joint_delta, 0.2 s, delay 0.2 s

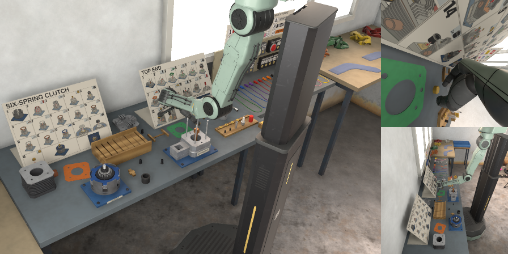R joints 16 8 67 -56 -83 45, 400 -288 34, -63 -30 -72, 43 -90 0, 18, tips 19 30 149, 20 82 150, 8 53 90, -13 48 80. Torso joints 779. Base. Camera -424 1201 1178, 41 -71 -58, -84 -54 8

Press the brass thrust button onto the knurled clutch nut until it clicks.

R482559357459486545500t500501500i500500500m500500500r500500500 B500500500
